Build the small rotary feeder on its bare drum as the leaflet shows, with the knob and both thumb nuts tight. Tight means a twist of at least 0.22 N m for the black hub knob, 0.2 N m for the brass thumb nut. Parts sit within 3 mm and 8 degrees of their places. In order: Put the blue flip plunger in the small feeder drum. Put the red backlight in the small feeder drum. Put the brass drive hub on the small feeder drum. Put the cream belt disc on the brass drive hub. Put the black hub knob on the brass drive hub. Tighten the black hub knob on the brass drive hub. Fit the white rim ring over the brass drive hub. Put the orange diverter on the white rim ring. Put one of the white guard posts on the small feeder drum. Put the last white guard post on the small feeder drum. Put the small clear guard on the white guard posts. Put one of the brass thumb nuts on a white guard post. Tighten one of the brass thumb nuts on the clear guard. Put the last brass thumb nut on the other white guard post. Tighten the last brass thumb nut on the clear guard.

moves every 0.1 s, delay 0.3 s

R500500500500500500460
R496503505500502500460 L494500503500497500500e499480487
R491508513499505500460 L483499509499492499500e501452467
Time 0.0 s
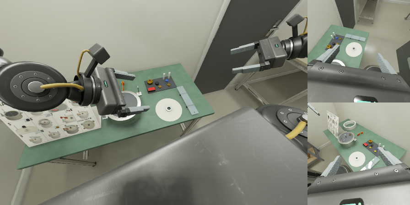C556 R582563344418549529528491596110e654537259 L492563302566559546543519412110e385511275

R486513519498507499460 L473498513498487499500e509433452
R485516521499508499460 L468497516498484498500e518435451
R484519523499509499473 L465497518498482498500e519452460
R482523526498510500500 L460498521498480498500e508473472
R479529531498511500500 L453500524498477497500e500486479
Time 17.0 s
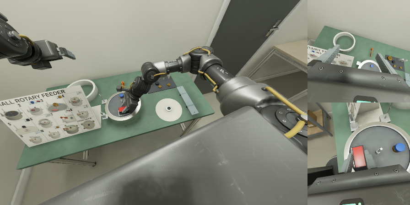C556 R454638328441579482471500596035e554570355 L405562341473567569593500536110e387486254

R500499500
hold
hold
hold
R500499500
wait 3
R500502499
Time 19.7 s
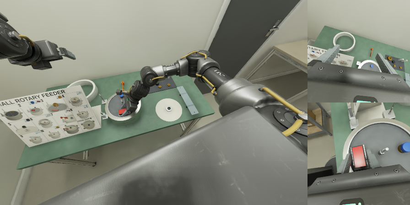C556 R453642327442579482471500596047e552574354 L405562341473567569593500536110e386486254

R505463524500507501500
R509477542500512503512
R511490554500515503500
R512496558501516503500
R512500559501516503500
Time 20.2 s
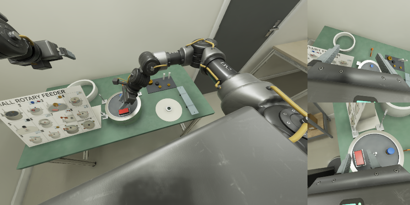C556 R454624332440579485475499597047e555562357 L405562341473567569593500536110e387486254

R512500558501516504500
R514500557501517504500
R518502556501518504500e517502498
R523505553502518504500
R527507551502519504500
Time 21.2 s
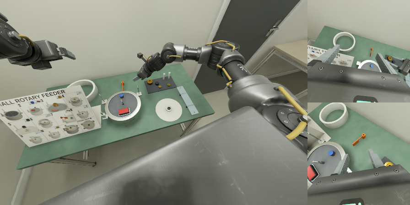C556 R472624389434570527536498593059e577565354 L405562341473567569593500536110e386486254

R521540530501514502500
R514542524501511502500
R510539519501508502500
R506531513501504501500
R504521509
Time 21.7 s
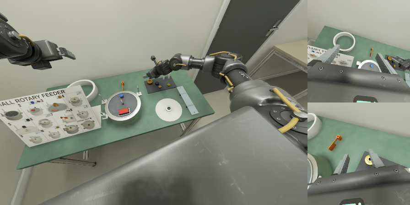C556 R488639408441566547563500578059e584576351 L405562341473567569593500536110e386486254

R501510504
hold
R499500499
R500500499
hold
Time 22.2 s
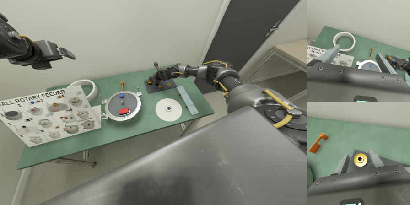C556 R491653415444565552568500573059e580584349 L405562341473567569593500536110e386486254

hold
hold
R500501500
hold
R500500499
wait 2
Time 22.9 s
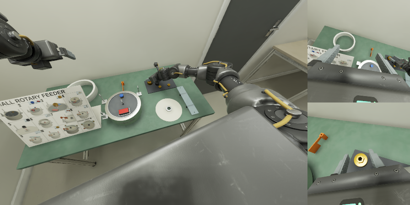C556 R491653415444565552568500573059e580584349 L405562341473567569593500536110e386486254

R500507500
R500514500
R500518499
R501517500
R500516500
R500513500
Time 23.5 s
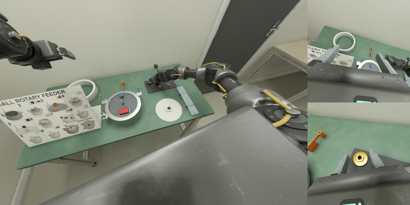C556 R491657415444565552568500573059e579586348 L405562341473567569593500536110e386486254

R500506500
R500502499
hold
hold
R500500500501500500460
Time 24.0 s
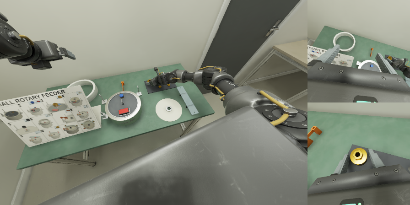C556 R491663415444565552568500573059e577590347 L405562341473567569593500536110e386486254

R500500500500500500460
R500500500500500500460
R500499500500500500460
R500498500500500500490
R500491500500500500490
R500482500500500500490
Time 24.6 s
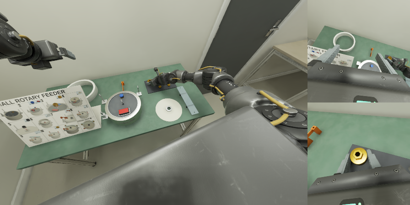C556 R491664414444564552568500573048e577590347 L405562341473567569593500536110e386486254

R500479500
R500483500
R500489499
R500494500
hold
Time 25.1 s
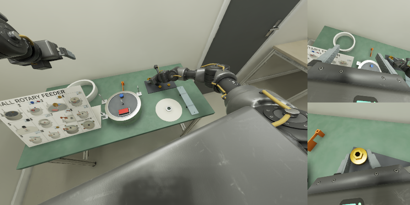C556 R492658414444565552568500573047e579587348 L405562341473567569593500536110e386486254

hold
R497489494
R493478488e507489503
R487467481e507484505
R483463476e505483505
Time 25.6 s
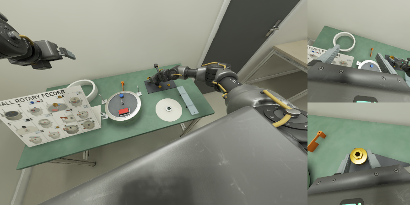C556 R492656414444565552568500573047e580585348 L405562341473567569593500536110e386486253

R477459475e500482506
R474460475e492484507
R469462475e484486508
R466464475e478485509
R465467473e474485509
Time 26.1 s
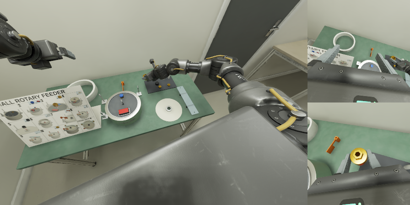C556 R483638404444565552568500573047e582578350 L405562341473567569593500536110e386486254

R466470469e472489507
R470477463e472492505
R473482457e471493504
R479488452e472495503
R483494450
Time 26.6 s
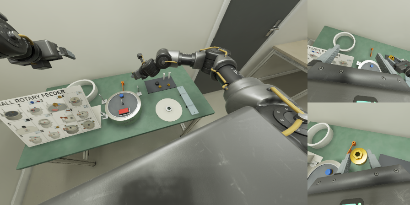C556 R466621389444565552568500573047e571571354 L405562341473567569593500536110e387486253

R486499449
R487502452
R488505460
R489507468
R491509475500500500500
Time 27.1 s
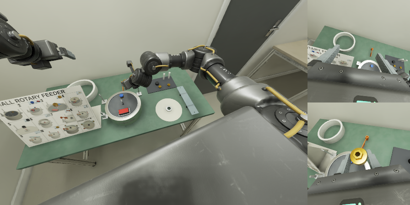C556 R457618364444564552568500573047e556569355 L405562341473567569593500536110e386486254

R492510480
R492512482
R493513484
R493512486
R494510488
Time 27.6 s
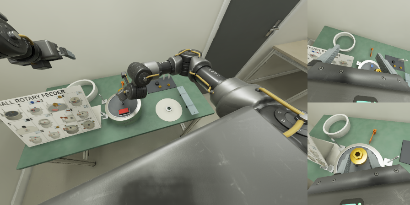C556 R452622350444564552568500573047e541572353 L405562341473567569593500536110e387486254

R497506493
hold
R500499500
hold
hold
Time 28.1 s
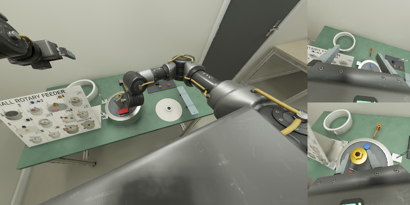C556 R449627344444564552568500573047e535576350 L405562341473567569593500536110e387486254

R500502499
R500504499
R501506500
R501508500
R501513499
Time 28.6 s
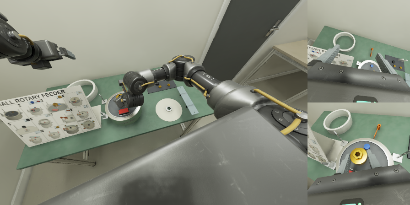C556 R449628344444565552568500573047e535577350 L405562341473567569593500536110e387486254

R501516499
R500515500
R500512500
R500511499
R501512498
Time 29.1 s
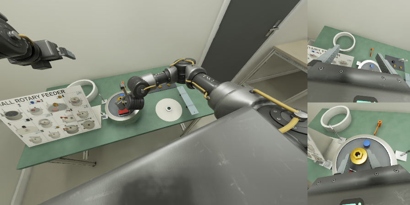C556 R449635344444565552568500573047e538581349 L405562341473567569593500536110e386486254

R501517498
R501521499
R501522499
hold
hold
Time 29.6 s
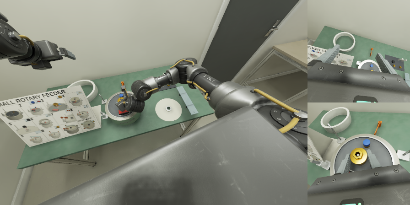C556 R448637345443562554568500573047e540581351 L405561341473567569593500536110e386487255

R501513499497499497500
R501506499
R500497500498500499500
R500482500501501501500
R499477500503501502500
R499479499
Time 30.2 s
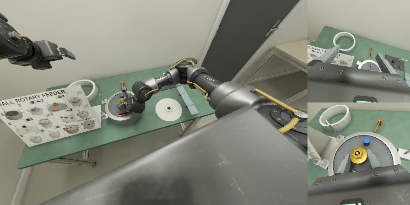C556 R449639344443563553568500573048e541582350 L405562341473567569593500536110e386486254

R499482501501500501500
R499485501501500501500
R500490500
hold
hold
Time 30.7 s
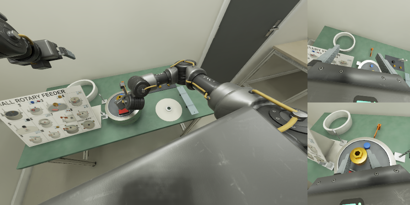C556 R449630344443562554568500573047e539582349 L405561341473567569593500536110e386486254

hold
R501501500501500501500
R502502499
R502504499
R501506499
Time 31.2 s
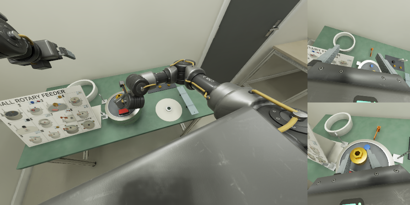C556 R449628344442561554569500573047e538582349 L405562341473567569593500536110e386486254

R500510499
R500514499500500501500
R501515500
R501514500
R501509500
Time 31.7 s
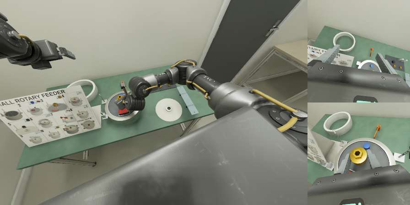C556 R449632344442560555569500573047e540582349 L405562341473567569593500536110e386486254

R500503500
R500500499
R500500498
R501500499
R502499500
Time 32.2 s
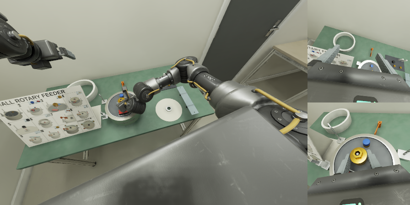C556 R449638344441560555569501573047e541580350 L405562341473567569593500536110e386486254

R500499500
R498499500
R499503499
R500508499
R500512499
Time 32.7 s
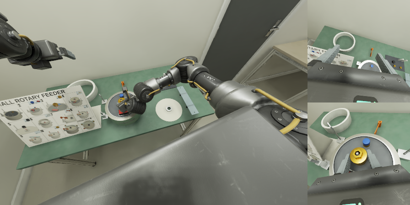C556 R449638344441560555569501573047e542580350 L405562341473567569593500536110e387486254

R500511499
R501507499
hold
hold
R500501500
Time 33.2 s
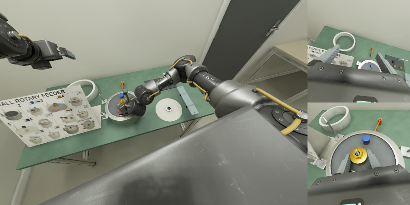C556 R449642344442560555569500573047e540579350 L405562341473567569593500536110e387486253

R500501500500500500511
hold
hold
R500500500499500500500
R500498500
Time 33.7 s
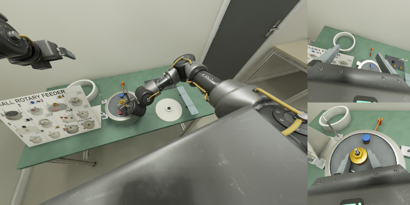C556 R449643344441559555569500573056e539578351 L405562341473567569593500536110e386486254

R500489500
R502478499
R509469500500499499500e511510499
R519465502500498499500
R531467506499497499500
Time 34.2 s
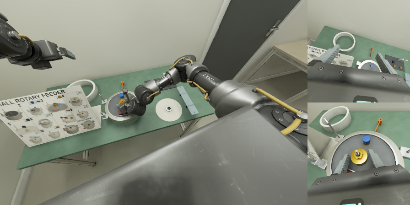C556 R449640344441560555569501573058e540579350 L405562341473567569593500536110e386486254

R541474509499496498500
R546484516499496498500
R548494520499495498500
R551501519498494498500
R551505513498494498500
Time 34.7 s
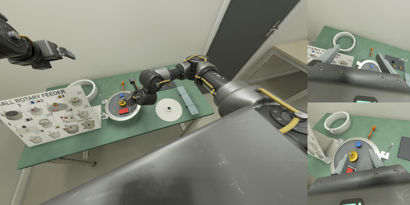C556 R463624346440562551564500577058e552578353 L405562341473567569593500536110e387486254

R552509505499495498500
R551513497499495498500
R550515491499496499500
R550516489499496499500
R550517489499496499500
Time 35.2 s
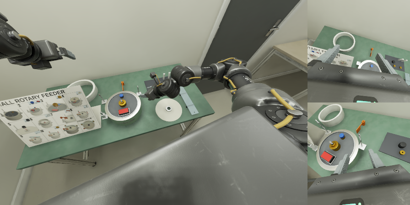C556 R490627353438566543557500582058e591579347 L405562341473567569593500536110e386486253

R548519490499496499500
R543528492499496499500
R536536495499496499500
R529538499
R522534501500499499500
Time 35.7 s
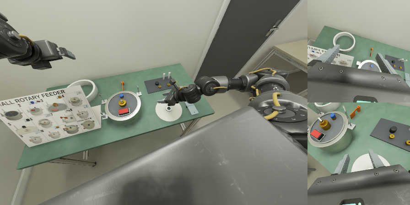C556 R515636348437568537551500586058e621578329 L405562341473567569593500536110e386486254

R515527501500499499500
R510520500
R505510499
hold
R500500500
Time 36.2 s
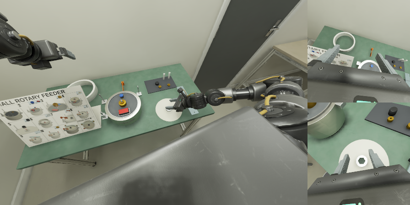C556 R528653348437569534548500588058e631579319 L405562341473567569593500536110e386486254

hold
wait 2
R500506500
R500513499
R500518499
R500518500e495509501
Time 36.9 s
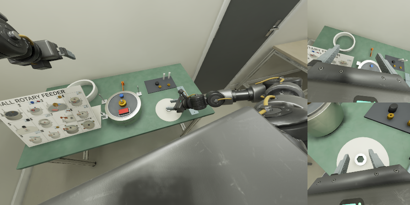C556 R529655348437569535548500588058e631580318 L405562341473567569593500536110e386486254

R499516500e495507502
R500513499
R500507499
hold
R500500500
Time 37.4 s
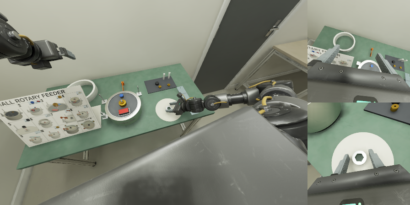C556 R529664348437569534548500588058e629584318 L405562341473567569593500536110e386486254

R500500500500500500460
R500500500500500500460
R500500500500500500460
R500500500500500500460
R500500500500500500490
R500500500500500500490
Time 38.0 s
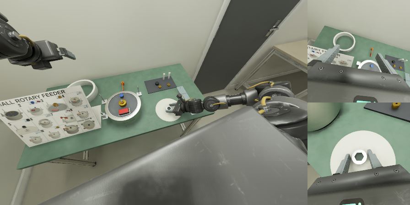C556 R529665348437569534548500588045e628585318 L405562341473567569593500536110e386486254

R500495500500500500490
R500487500
R500481501
R500482500
R500487499
R500494499
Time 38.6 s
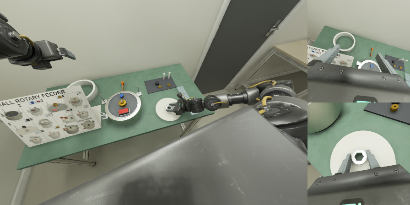C556 R529662348437569534548500588044e629584318 L405562341473567569593500536110e386486254

hold
hold
R494489500
R487478500
R480467499
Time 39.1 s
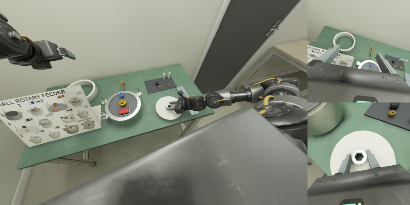C556 R529658348437569534548500588044e630581318 L405562341473567569593500536110e386486254

R474461498
R469457498500501500500
R466458499
R463461499
R461462499499501500500e454488543
